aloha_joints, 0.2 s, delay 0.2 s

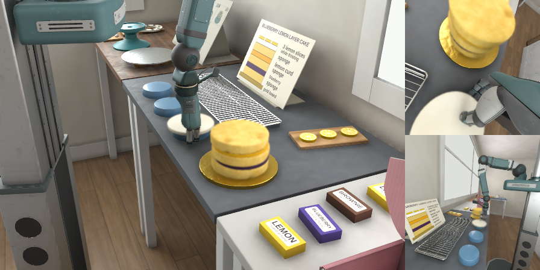R joints -26 73 124 -17 117, 313 151 900, 0 60 -80, -1 -80 -60, 38, tips 15 20 125, 21 73 125, 4 73 125. Torso joints 936. Camera 269 -979 1469, 6 89 -46, 100 -7 -1
[-0.458, 1.269, 2.172, -0.295, 2.034, 0.39, 0.015, 0.020, 0.125, 0.021, 0.073, 0.125, 0.004, 0.073, 0.125, 0.936]

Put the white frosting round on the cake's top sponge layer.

[-0.490, 1.258, 2.169, -0.280, 2.067, 0.38, 0.015, 0.022, 0.124, 0.021, 0.072, 0.125, 0.004, 0.073, 0.126, 0.936]
